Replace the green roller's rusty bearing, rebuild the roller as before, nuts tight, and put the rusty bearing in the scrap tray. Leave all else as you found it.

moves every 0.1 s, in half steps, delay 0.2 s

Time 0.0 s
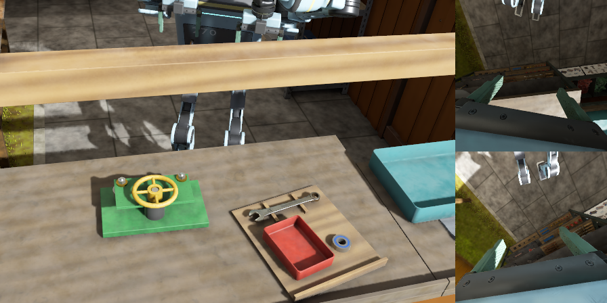C539 R478703648501600500599499490110e403661660 L540695606500600501599500490110e607659639

hold
R500494500e502516487 L500494500e500512490
R502480501e509538467 L499478502e496526478
R502464501e518542458 L500462500e490524473
R500452500e524532460 L500450500e485514477
R500450500497500500500e524518470 L502450501498500499500e486500482
R500452500e524508478 L502452501e489484492
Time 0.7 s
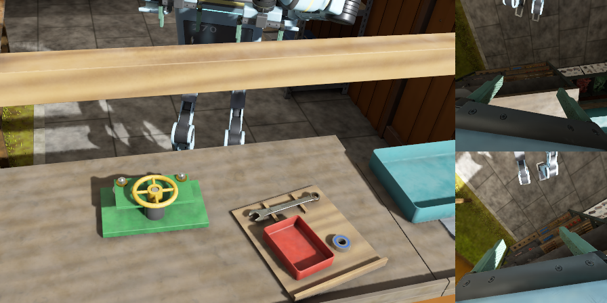C539 R478697648501600500599499490110e405666655 L540688606500600501599500490110e606663635

R500458500500500500500e522500484 L500460500500500500500e494470501
R500468500e513492492 L498468499e499466504
R500480500502500501500e503484502 L500482497e499470504
R501496498e498490503 L500498497e502488501
R500504500503500500500 L500506500503500500500
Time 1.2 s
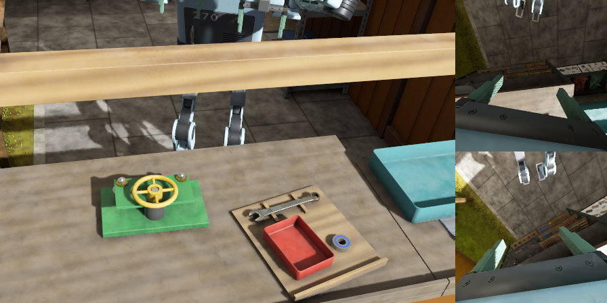C539 R478685648501600499599499490110e410668649 L540677606500600500599500490110e603657634

hold
L500500500500500500500
R500496500
B501500499
B507501494
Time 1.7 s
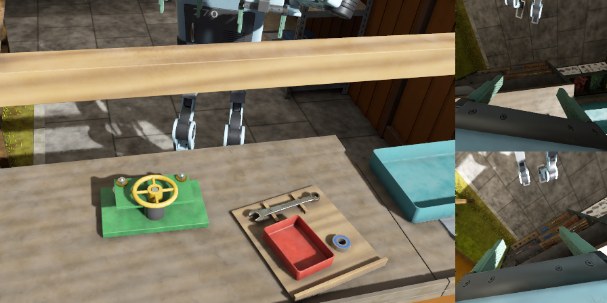C539 R478685648501600501599499490110e410667650 L540678606501600501599499490110e603656634

B517503486
B527504477
B537505469
R499502494 B545505462
B553506456
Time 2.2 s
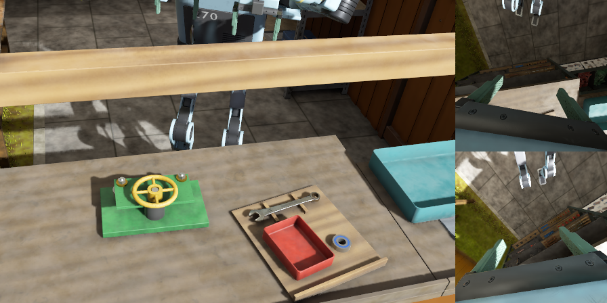C539 R475685642501600500599499485110e407667647 L534677597501600500599500485110e600656624

B558507451
B563507447
B566507445
B568507443
B568507442
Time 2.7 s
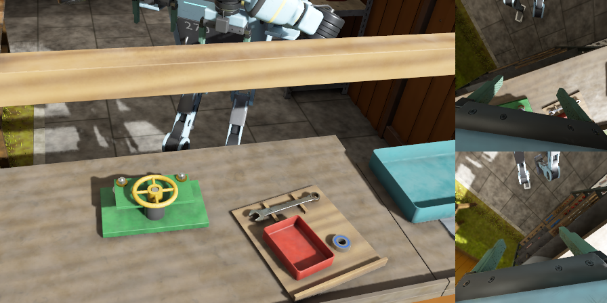C539 R458685619501600500595499467110e394667638 L509677565501600501595500467110e580656582

B567506443
B564506446
B560507450
L500498503 B554506454
B547505460
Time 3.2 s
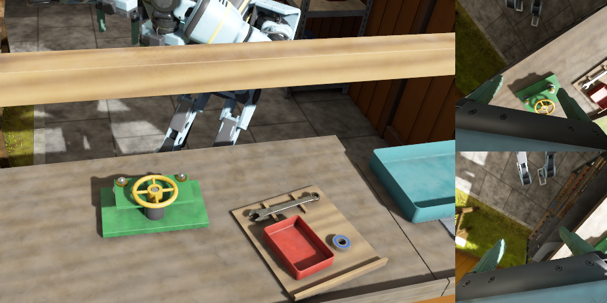C539 R434685597501600500586499448110e374667629 L472678533501600501586499448110e544656535

B539505466
B530504474
B521503482
B511502491
hold
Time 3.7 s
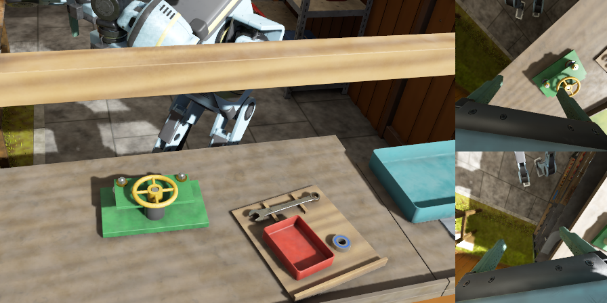C539 R417685587501600500578499438110e361667626 L446678518501600501578499438110e516656509

hold
hold
hold
hold
hold
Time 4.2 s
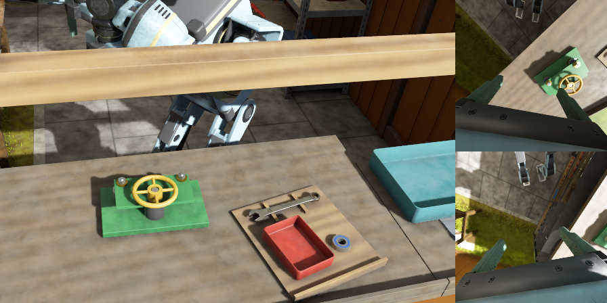C539 R416685587501600500578499437110e360667625 L445677518501600500578499437110e513656506

hold
L514514483500498500500e525498496
L530532462e553490494
L545548441500496500500e573490494
L554558428499494502500e581490497
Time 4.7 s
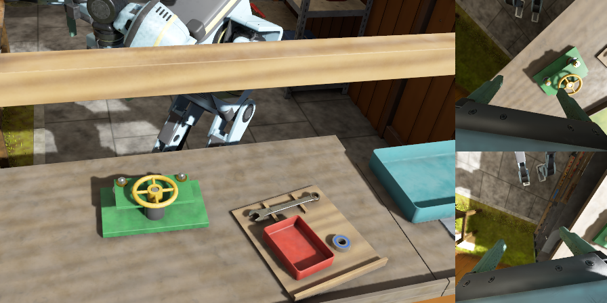C539 R416685586501600500578499437110e360667625 L447679515501600500578499437110e514656505

L558564423499494502500e577504496
L559564422499494502500e571524494
L559566422500494500500
L561566423500494500500
L559564424500494500500
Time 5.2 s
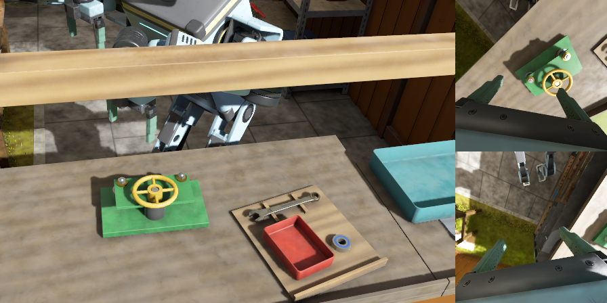C539 R416685586501600500578499437110e359667625 L461696495500600500581500441110e534657504

L553558430499494502500
L544548443497494500500
L532534459498496499500
L515516479
L505506494
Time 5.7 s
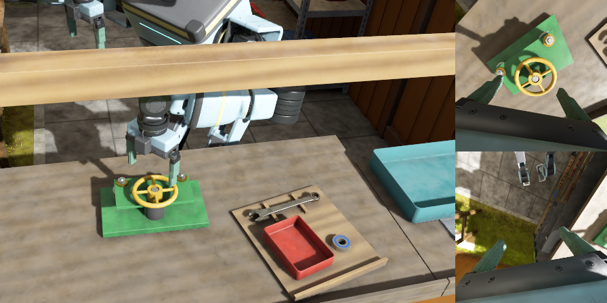C539 R416685586501600500578499437110e359667625 L475711477500600500584500446110e546667503

hold
hold
L500518503500500500460
L499538504500500500460e506510499
L500546503500498500460e507510500
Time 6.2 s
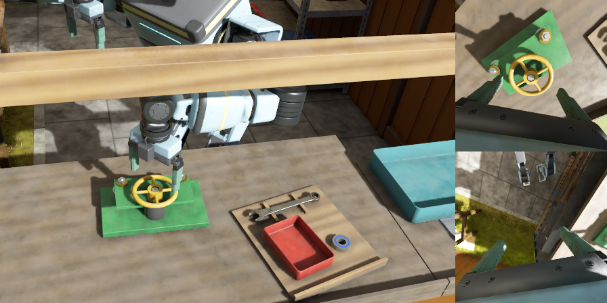C539 R416685586501600500578499437110e359667625 L476713476500600500584500446110e547668503

L499542502500498500461
L499536502
L500530500
L500518500
hold
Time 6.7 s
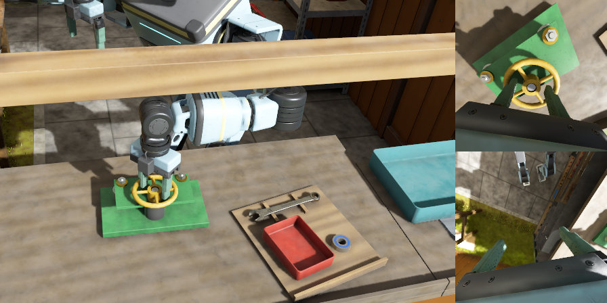C539 R416685586501600500578499437110e359667625 L476724476500600500585500447056e548671503

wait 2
L500500500500500500460
L500500500500500500460
L500500500500500500460
L500500500500500500460
hold
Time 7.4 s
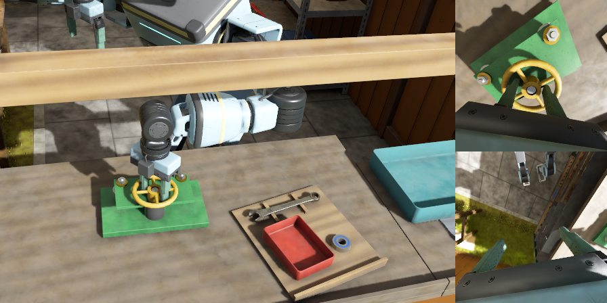C539 R416685586501600500578499437110e359667625 L476725476500600500585500447040e549672503

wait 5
L500474500
L498450503
L485432511
L466434523
L438460542e452476495
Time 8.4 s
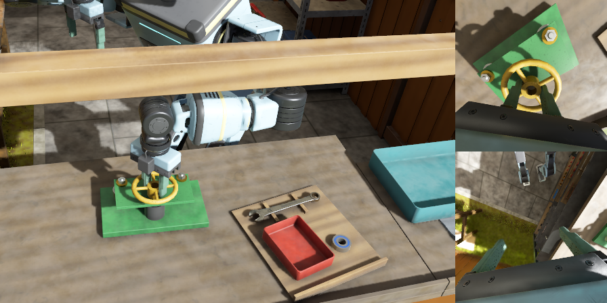C539 R416685586501600500578499437110e359667625 L476720476500600500585500447036e548670503

L413496556e436484493
L402518565e426494493
L396526568502502501500e415500495
L394528569e408504501
L396528568e409506506
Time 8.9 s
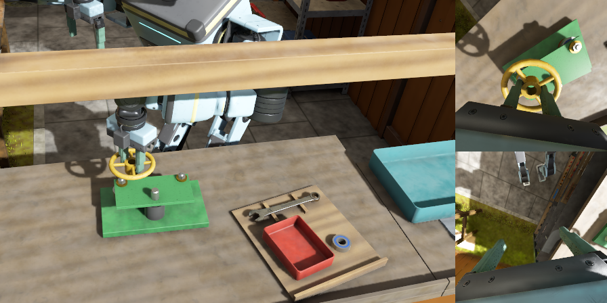C539 R416685586501600500578499437110e359667625 L459714488501600500585499447036e534666502

L406534563e411510510
L416544555e419516513
L444566536e444530509
L466580520e469536505
L489584509
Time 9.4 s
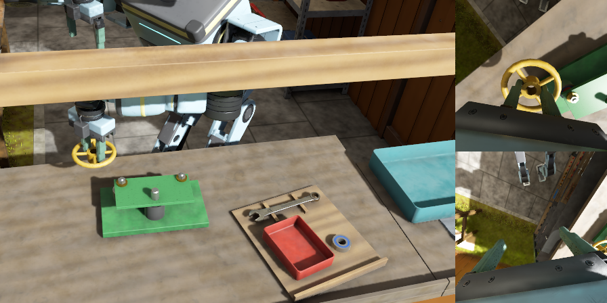C539 R416685586501600500578499437110e359667625 L433724506500600500584500446036e510668504

L497566500
L501536498
hold
hold
hold
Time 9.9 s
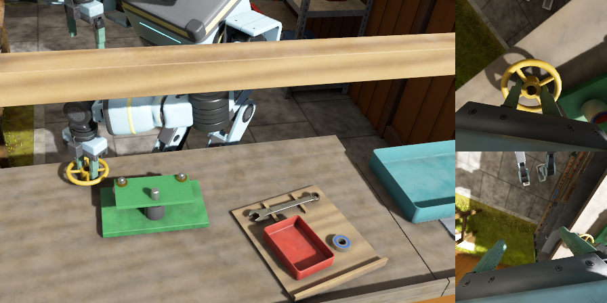C539 R416685586501600500578499437110e359667625 L428743509500600500584500446036e505677504

hold
L500500500
L500504500
L500508500
L500508500
L500508500
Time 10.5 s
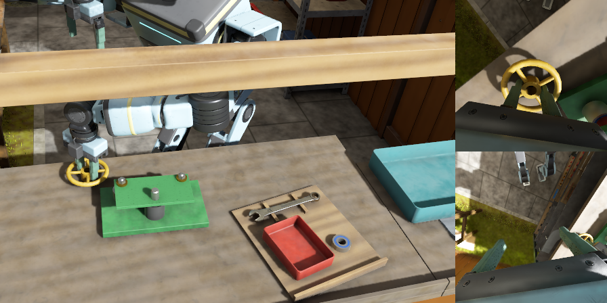C539 R416685586501600500578499437110e359667625 L428743509500600500584500446036e505677504

L500498500
hold
hold
hold
hold
hold
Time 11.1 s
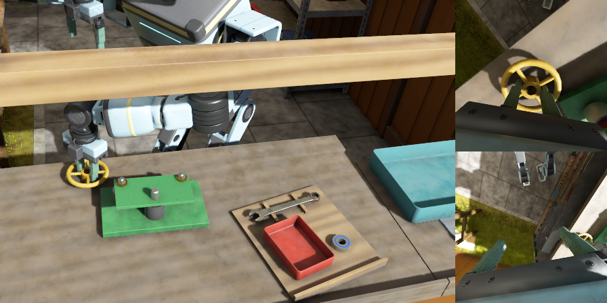C539 R416685586501600500578499437110e359667625 L428744509500600500584500446036e504678504

L502500501500500500520
hold
hold
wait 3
L503470500
L508440499
